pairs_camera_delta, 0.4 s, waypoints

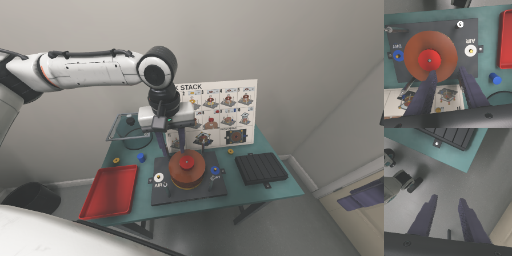R 386 169 305, 0 71 71, 92 -27 27, 42. L -61 72 420, 0 71 71, -98 15 -14, 45. Base. Head 15 45. Camera 1367, 0 -71 -71

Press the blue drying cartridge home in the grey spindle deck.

R: position x=+0 y=+0 z=+0 | L: position x=-121 y=-23 z=+34 rotation rx=-0.4 ry=+7.0 rz=+7.0 | base forward=+0 left=+0 turn_left=+0.0
